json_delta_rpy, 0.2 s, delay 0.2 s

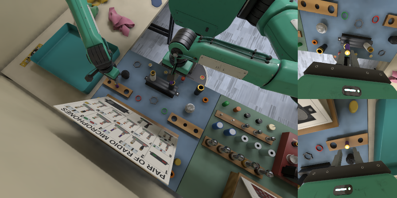R 596 -227 103, 1 -1 -100, 0 -100 1, 36. L 457 53 190, 0 0 -100, 0 -100 0, 17. Base. Camera 766 139 745, -26 -21 -94, -53 84 -4

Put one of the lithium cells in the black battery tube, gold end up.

{"right": {"position": {"x": 1.1, "y": 0.1, "z": -0.9}}, "left": {"grip": 0.00}}
